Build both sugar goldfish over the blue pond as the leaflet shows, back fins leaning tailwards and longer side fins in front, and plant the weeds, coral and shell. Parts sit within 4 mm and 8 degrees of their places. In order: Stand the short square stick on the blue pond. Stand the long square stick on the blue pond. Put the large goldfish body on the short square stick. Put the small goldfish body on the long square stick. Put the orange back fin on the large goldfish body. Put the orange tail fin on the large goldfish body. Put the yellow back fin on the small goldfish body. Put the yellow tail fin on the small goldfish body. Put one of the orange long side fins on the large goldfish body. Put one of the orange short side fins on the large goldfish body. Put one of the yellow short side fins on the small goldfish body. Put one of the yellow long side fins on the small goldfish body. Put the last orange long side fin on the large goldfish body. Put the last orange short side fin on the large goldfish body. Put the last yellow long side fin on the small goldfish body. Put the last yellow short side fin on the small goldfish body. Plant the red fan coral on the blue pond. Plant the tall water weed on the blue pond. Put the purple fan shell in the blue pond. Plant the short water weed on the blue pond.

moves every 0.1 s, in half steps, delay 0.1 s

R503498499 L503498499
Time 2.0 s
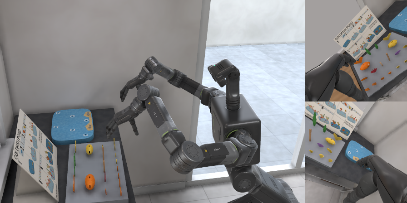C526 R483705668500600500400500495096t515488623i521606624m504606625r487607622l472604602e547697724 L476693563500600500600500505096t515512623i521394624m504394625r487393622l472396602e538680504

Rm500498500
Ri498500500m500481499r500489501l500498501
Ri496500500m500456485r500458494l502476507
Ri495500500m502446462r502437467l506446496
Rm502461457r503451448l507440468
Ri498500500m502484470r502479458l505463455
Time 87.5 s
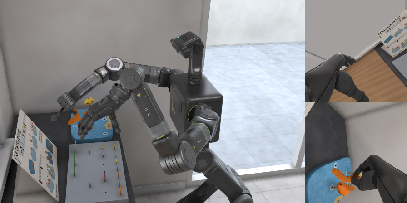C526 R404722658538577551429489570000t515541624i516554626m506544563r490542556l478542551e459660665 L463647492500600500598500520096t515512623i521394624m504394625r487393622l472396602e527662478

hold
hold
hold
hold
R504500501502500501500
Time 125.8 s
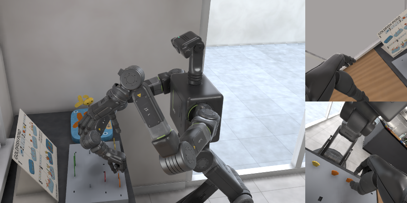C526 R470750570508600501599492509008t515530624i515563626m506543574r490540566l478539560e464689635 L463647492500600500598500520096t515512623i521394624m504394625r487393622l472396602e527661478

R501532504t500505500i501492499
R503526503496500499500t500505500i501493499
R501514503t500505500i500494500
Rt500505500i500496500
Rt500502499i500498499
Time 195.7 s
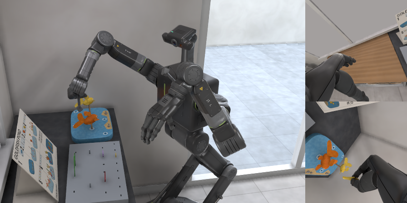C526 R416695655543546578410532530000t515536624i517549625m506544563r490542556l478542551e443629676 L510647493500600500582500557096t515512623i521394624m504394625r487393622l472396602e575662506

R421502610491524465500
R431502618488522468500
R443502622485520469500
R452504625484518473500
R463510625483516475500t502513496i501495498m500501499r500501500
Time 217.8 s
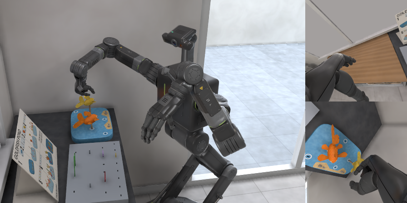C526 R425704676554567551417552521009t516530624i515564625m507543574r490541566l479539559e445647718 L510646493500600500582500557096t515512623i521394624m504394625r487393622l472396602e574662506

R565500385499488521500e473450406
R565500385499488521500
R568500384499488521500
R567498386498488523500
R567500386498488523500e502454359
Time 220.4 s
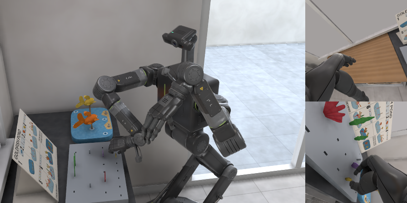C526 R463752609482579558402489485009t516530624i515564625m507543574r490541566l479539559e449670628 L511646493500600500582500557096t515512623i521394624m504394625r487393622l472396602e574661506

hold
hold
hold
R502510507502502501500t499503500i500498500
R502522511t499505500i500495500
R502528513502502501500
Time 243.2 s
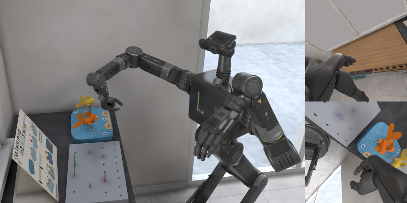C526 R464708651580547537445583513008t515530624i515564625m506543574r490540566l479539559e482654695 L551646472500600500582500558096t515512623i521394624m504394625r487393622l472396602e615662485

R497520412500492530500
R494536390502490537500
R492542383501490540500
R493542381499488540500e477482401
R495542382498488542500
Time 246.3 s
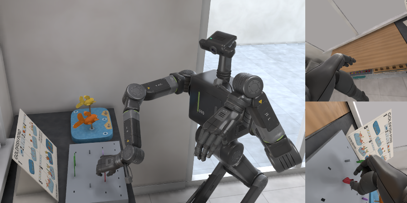C526 R455749560482586549402487487005t515532624i515561626m506543574r490540566l479539559e486674610 L552646472500600500582500558096t515512623i521394624m504394625r487393622l472396602e615661486

R500528511t500504500i500495500
R499516508499500502500t500504500i500495500
Rt500504500i501495500
Rt500504500i501494500
Rt500504500
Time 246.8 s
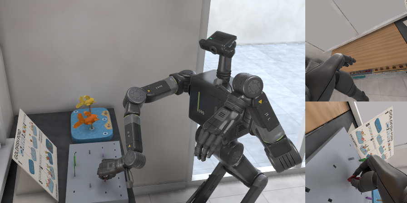C526 R455753561481585548402485488000t515538624i516554626m506543574r490540566l479539559e486676610 L551646472500600500582500558096t515512623i521394624m504394625r487393622l472396602e615661486

Rt500504500
Rt501503499i501495498
R501496503t501507497i501491496m500500498r500501498l500501498e499510504
R501490503t501509496i501490496m500500497r500500497l501500497e495510507
R501478503t501511496i501493497m500500497r500500497l501501497
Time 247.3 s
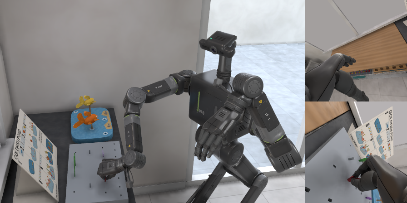C526 R455753561481585549402485488000t515537624i517550625m506543572r490540564l479539558e486677611 L551646472500600500582500558096t515512623i521394624m504394625r487393622l472396602e615661486

R502464505t501513496i501493497m500500497r500500497l501501497
R502452520t501513496m500500497r500500497
R499450540t501512496m500500497r500500497l500500498
R493446569501500498500m500500497r500500497l500500498
R491446594
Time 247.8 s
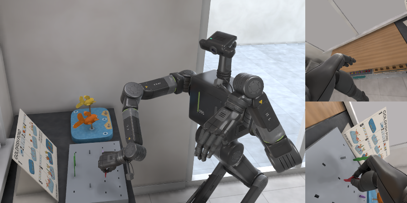C526 R455744565480585548402485487000t515537625i517549625m506543568r490540560l479540554e483673615 L552646472500600501582500558096t515512623i521394624m504394625r487393622l472396602e615662486

R487450610501498498500m500500497r500501497l500501498e460448598
R488454614e466452603
R488460619501498498500e473456609
R488466619t502513496m500501498r500501499l500501499e480468612
R487476623501500498500e489474617
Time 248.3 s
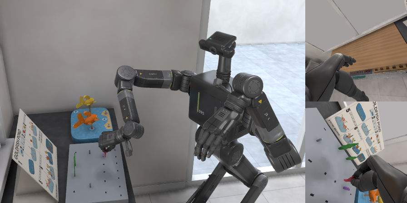C526 R452733594481586548402486486000t515537624i517549625m506544564r490541557l478541551e473660645 L552646472500600500582500558096t515512623i521394624m504394625r487393622l472396602e615662486

R487484623501500498500e494484621
R488494625501498496500m500501499r499502499e502492621
R487498623e510494622
R487504623e519502623
R487508623501500498500e527518634
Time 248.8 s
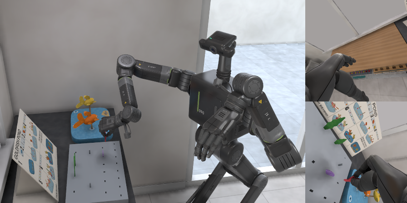C526 R449731622482586548402488485000t515537625i517549625m506545563r490543556l478542551e474657674 L551646472500600500582500558096t515512623i521394624m504394625r487393622l472396602e615662486

R488514621e538548640 Le499500497
R488518621501498498500e551556640
R488524621e565558635
R489528617
R491532599500500500500
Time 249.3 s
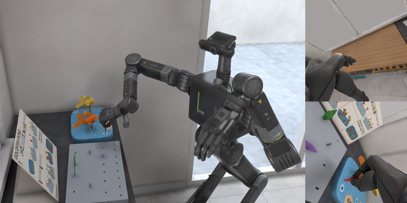C526 R446736651482586548402489484000t515537625i517549625m506545563r490543556l478542551e486669706 L551646472500600500582500558096t515512623i521394624m504394625r487393622l472396602e615662485

R494538578
R495540545500498500500
R498538518
R499524502 L501500498
hold
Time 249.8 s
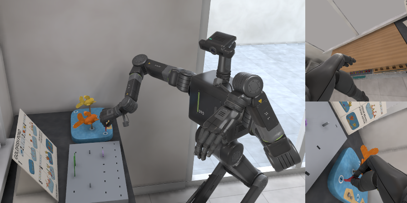C526 R445745662482586548402489483000t515537625i517549625m506545563r490543556l478542551e493672714 L552646472500600500582500558096t515512623i521394624m504394625r487393622l472396602e615662485

hold
hold
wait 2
R501498498
R499498496
hold
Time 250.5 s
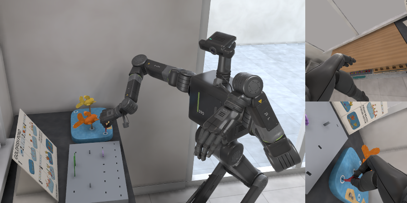C526 R444745661482586548402489483000t515537625i517549625m506545563r490543556l478542551e492672713 L552646472500600500582500558096t515512623i521394624m504394625r487393622l472396602e615662485

Rt503514495i501495498
hold
Rt502512496i501496499
R502500501498502499500t501508497i500498499
R498502499499508497500t501508497m500500501r500499501l501500501
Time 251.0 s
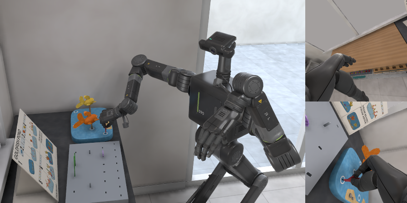C526 R444745661482586548402489483000t515538624i517551625m506545563r490543556l478542551e492672713 L552646472500600500582500558096t515512623i521394624m504394625r487393622l472396602e615662485

R492504499499514496500m500499502l501499501
R492504499499512496500t502509497r500499501
R494504500t502510497
R500506500
R502508501
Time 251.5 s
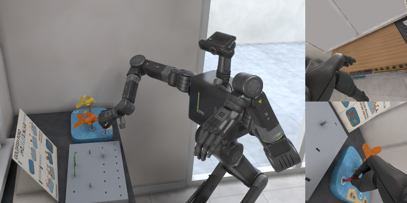C526 R443747661488587548401492490000t515538624i517550625m506544565r490542557l479541552e490672710 L551646472500600500582500558096t515512623i521394624m504394625r487393622l472396602e615662485

R502510501i501497499r500501500
R502510501t502511497i501496499m500501499
R500510500r500501499
R500508500l500501499
R500508500i501493498
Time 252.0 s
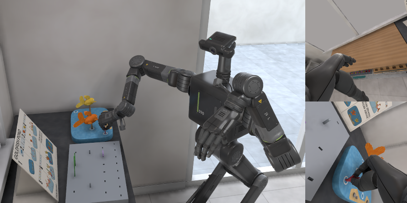C526 R443749661488587548401492490000t515539624i517552626m506545564r490543557l479541552e489672710 L552646472500600500582500558096t515512623i521394624m504394625r487393622l472396602e615662485

R502510501m500500499
Ri501492497
hold
hold
Rt502510496
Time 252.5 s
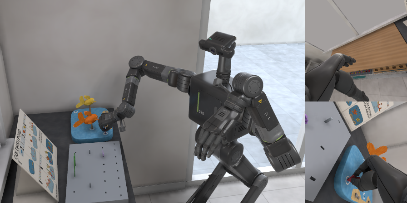C526 R443751661488587548401492490000t515540624i517552626m506545563r490543556l478542551e489673709 L552646472500600500582500558096t515512623i521394624m504394625r487393622l472396602e615662485

hold
Rt501506498i500495498
R500500500t500501500i500499500
R500502500t500499500i500501500
Rt500498500i500501500
Ri500502500
Rt501498500i500505500
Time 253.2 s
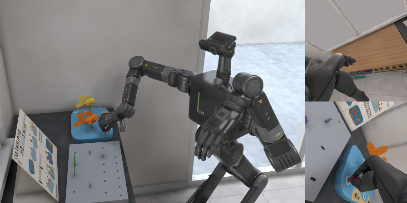C526 R443751661488587548401491490000t515537624i517552626m506545563r490543556l478542551e489673709 L552646472500600500582500558096t515512623i521394624m504394625r487393622l472396602e615662485

R503492499t501493500i499515501m500499503r500499502l500499502
R504476495t501490500i498517498m500498507r500497504l501498503
R500458481498500499500t500494500i498510498m500498508r500497505l501498505
R491450459494500498500t500499500i499502499m500500504r500499506l500499504
R483452433490500499500m500501503
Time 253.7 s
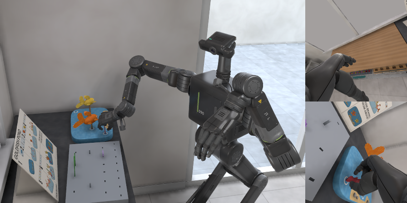C526 R444748660488587547401492490012t515528624i515566625m506543569r490540560l479540554e489672709 L551646472500600500582500558096t515512623i521394624m504394625r487393622l472396602e615662485

R473460408485500499500m500500502r500501503l500500502
R468466391484498499500m500500502r500500502
R462470383480498497500m500500502r500500502l501500502
R462470383479498499500m500500502
R464470386479500499500
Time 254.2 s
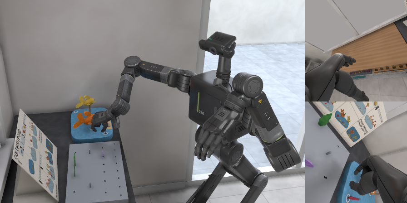C526 R437739638489592537401492490010t515529624i515565625m506543573r490540565l478540558e481669696 L551646472500600500582500558096t515512623i521394624m504394625r487393622l472396602e615662485

R464470386479500499500l500499501
R464470386479500499500
R465470388479498499500e479488421
R465470386479498499500
R465468388479498499500
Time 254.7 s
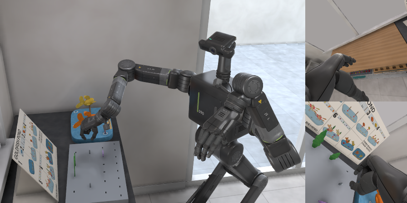C526 R427732607491598520401492491010t515529624i515565625m506543574r490540566l478539560e473666674 L551646472500600500582500558096t515512623i521394624m504394625r487393622l472396602e616661486

R465474386479498499500
R465472388479498499500
R465474393479500499500
R470482409482500498500e500504426
R481502440487500500500e501508448
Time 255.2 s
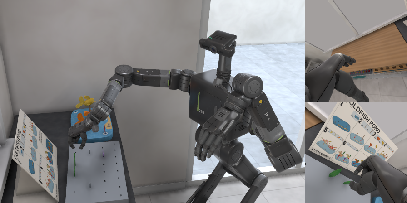C526 R420726582492600505401493491010t515529624i515565625m506543574r490540566l478539560e471668657 L551647472500600500582500558096t515512623i521394624m504394625r487393622l472396602e616661486

R491514471e502506471
Re500506487
R499504502
hold
hold
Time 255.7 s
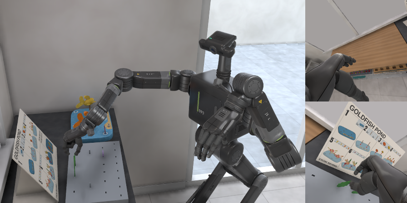C526 R417728573492600500401492492010t515529624i515565625m506543574r490540566l478539560e471669650 L552646472500600500582500558096t515512623i521394624m504394625r487393622l472396602e616662485

hold
hold
R501496504
hold
R501496504
hold
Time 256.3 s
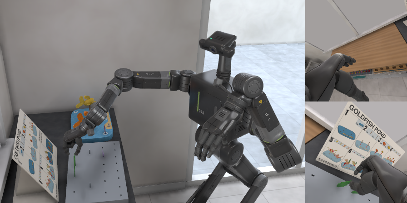C526 R417728573492600500401492492010t515529624i515565625m506543574r490540566l478539560e471669650 L552646472500600500582500558096t515512623i521394624m504394625r487393622l472396602e616662486

hold
R508518503497498503500t499504500i500497500
R513538505497498508500i500496500
R513550505497498508500t500504500
R506538502t500504500i500496500
R501522503t500504500i500496500
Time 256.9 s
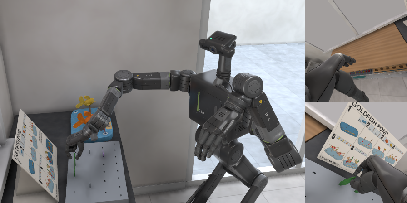C526 R418735574489599498401488491004t515533624i515561625m506543574r490540566l478539560e471672652 L552646472500600500582500558096t515512623i521394624m504394625r487393622l472396602e616662485

Rt500504500i500496500
Rt500504500i500496500
Rt500504500i501496500
Rt500504500i501495500
R499496502t500501500i500498500
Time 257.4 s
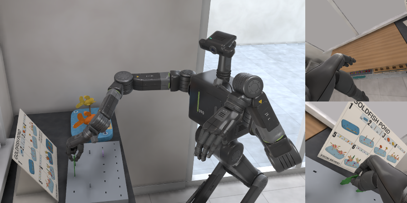C526 R419737574489599498401488491000t515539625i516556626m506543574r490540566l478539560e471673652 L552646472500600500582500558096t515512623i521394624m504394625r487393622l472396602e616662485

R499494502t501505498i501495498m500500499r500500499l501501499
R502490501t501510496i501491496m500500497r500500497l501500497
R502476501t501512495i502490495l501500497
R503464503t501511496i502490496m500500497r500500497l501500497
R502452505i502489496m500500497r500500497l501500497
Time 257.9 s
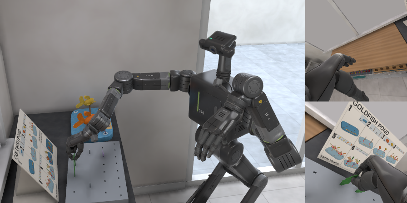C526 R418733573488599498401488491000t515540624i517554625m506543571r490540563l479539557e471672652 L551646472500600500582500558096t515512623i521394624m504394625r487393622l472396602e616662485

R502446507m500500497r500500497e500470506
R497434520m500500497r500500497l500500498e500466519
R494428540e500462536
R490422566501500498500m500500497r500501497l500501498
R486418584
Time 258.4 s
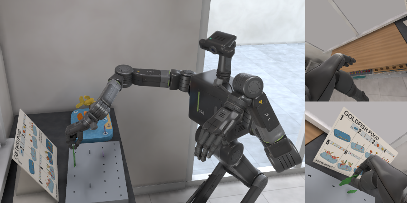C526 R418718580489599498401488491000t515540624i517554625m507543566r490540559l479539553e471664659 L552647472500600501582500558096t515512623i521394624m504394625r487393622l472396602e615662485

R482416595m500500497
R482420595m500501498r499501498l500501499
R480428599501498498500
R479436603e522484582
R478446611m500501499r500502499l500501499e526488583
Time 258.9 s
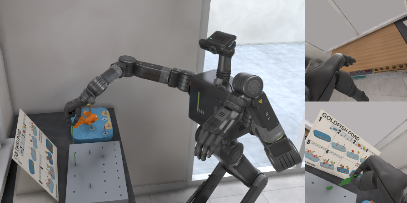C526 R413702600489599498401489490000t515540624i517554625m507544564r490542556l479541551e474660675 L552646472500600500582500558096t515512623i521394624m504394625r487393622l472396602e615662486

R479456615e529496582
R478470619501500498500e533504581
R477482621501498498500
R476494623
R477504621
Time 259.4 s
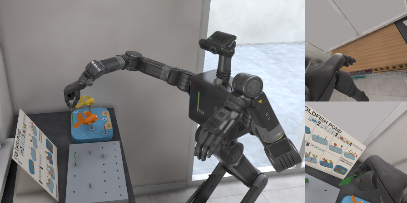C526 R407694631491600498401490489000t515540624i517554625m507545563r490543556l478542551e482660698 L551646472500600500582500558096t515512623i521394624m504394625r487393622l472396602e615662485

R478516619501500498500
R478528617
R480538614
R481550610500498500500
R481560603
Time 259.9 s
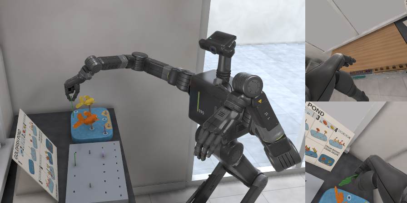C526 R402700656492600498401491489000t515540624i517554625m507545563r490543556l478542551e489665709 L551646472500600500582500558096t515512623i521394624m504394625r487393622l472396602e615662485

R481570597
R483574591501500498500
R484574588
R487572574
R490568558
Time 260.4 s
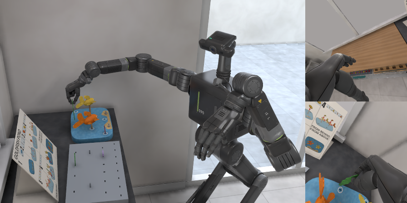C526 R397720680493600498401493488000t515540624i517554625m507545563r490543556l478542551e496671717 L551646472500600500582500558096t515512623i521394624m504394625r487393622l472396602e615662486

R495556532
R500542513
R502522501
R501508496
hold
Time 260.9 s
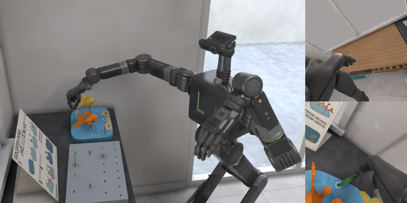C526 R396729684493600498401492488000t515540624i517554625m507545563r490543556l478542551e496672717 L551646472500600500582500558096t515512623i521394624m504394625r487393622l472396602e615662485

hold
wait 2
R503496499500498500500
R503496497t502510497
hold
R501496496
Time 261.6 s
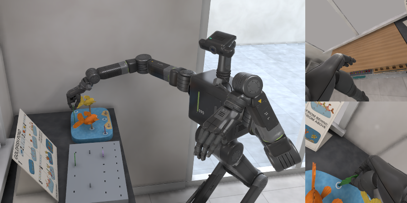C526 R396729684493600498401493487000t515540624i517554625m507545563r490543556l478542551e496672717 L551646472500600500582500558096t515512623i521394624m504394625r487393622l472396602e615662485

hold
hold
R503498499499502502500
R504502499
R506506500499504502500
R504508501501502503500
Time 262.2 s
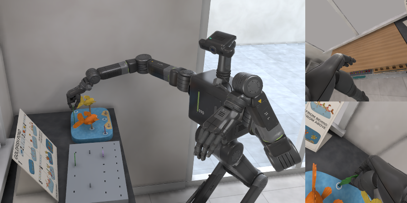C526 R397729683492600498401492488000t515540624i517554625m507545563r490543556l478542551e497672718 L551646472500600500582500558096t515512623i521394624m504394625r487393622l472396602e615662485

R502510501
R502510501
R503510499
R503510499
R501510498
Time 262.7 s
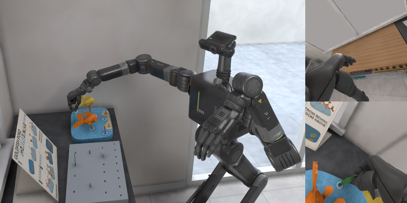C526 R397732684491600499401491489000t515540624i517554625m507545563r490543556l478542551e497673718 L551646472500600500582500558096t515512623i521394624m504394625r487393622l472396602e615662485

R500510500
R501506498
R503502499
hold
hold
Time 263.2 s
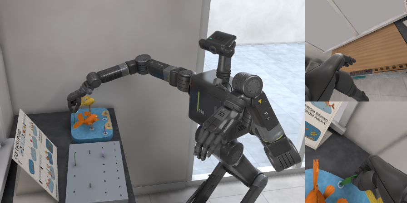C526 R397734684491600499401491489000t515540624i517554625m507545563r490543556l478542551e496673717 L551646472500600500582500558096t515512623i521394624m504394625r487393622l472396602e615662485

hold
hold
hold
hold
R502500501t502508498i501493498
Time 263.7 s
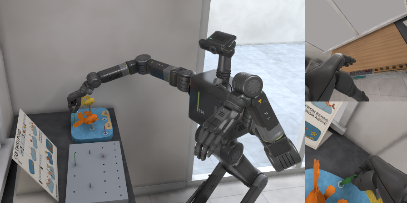C526 R397734684491600499401491489000t515540624i517554625m507545563r490543556l478542551e496673717 L551646472500600500582500558096t515512623i521394624m504394625r487393622l472396602e615662485

R502502501t500502499i500498499
Rt500499500i500501500
Rt500498500
Rt500498500i500502500
R501496498t500498500i500502500
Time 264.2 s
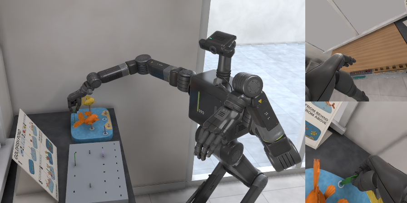C526 R397735684491600499401491489000t515538624i516556625m507545563r490543556l478542551e496673717 L551646472500600500582500558096t515512623i521394624m504394625r487393622l472396602e615662485

R501480498t500494500i499506500m500500502r500499502l500499501
R501460498t500493500i499507500m500498504r500498504l500498504
R503442499m500499508r500497505l501498506
R506434496t500497500m500499504r500499506
R517432476502500501500m500500502
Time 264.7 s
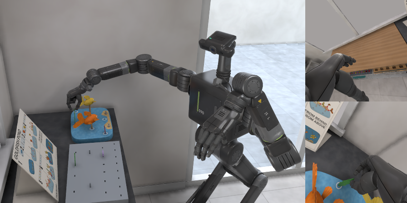C526 R397726684491600498401491489008t515531624i516564625m507544569r490540562l479539556e497672718 L551646472500600500582500558096t515512623i521394624m504394625r487393622l472396602e615662485

R534440452504500499500m500500502r500500504l500500502
R552456425506500500500m499501503r500500502
R562470407508502501500m500500502r500500502l500500502
R570480397508502501500m500500502
R570484395510500501500m500500502
